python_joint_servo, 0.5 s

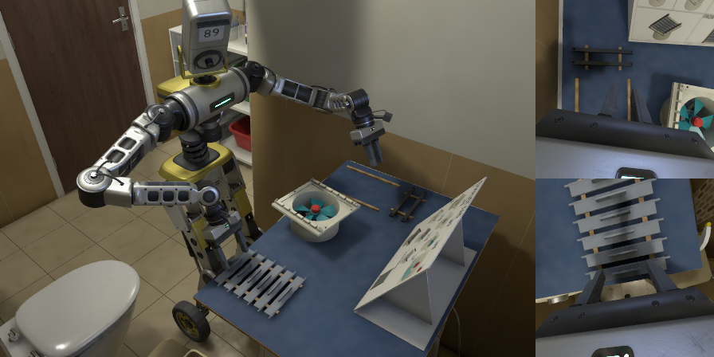R joints 62 77 -79 126 -125 66 56, 411 -303 894, 40 0 -92, 0 -100 0, 72. L joints 60 38 -43 94 -128 90 25, 579 221 1013, 49 -10 -86, -20 -98 0, 22. Torso joints 423. Base. Camera 1047 -948 1810, -51 64 -58, 79 61 -1
right.servo_j([1.076, 1.336, -1.379, 2.195, -2.177, 1.148, 0.969])
right.gripper.move(0.072)
left.servo_j([1.049, 0.670, -0.743, 1.649, -2.226, 1.575, 0.444])
left.gripper.move(0.022)
torso.move(0.423)
base.move(0.000, 0.000, 0.000)

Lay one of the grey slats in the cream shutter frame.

right.servo_j([1.027, 1.315, -1.403, 2.160, -2.238, 1.098, 0.988])
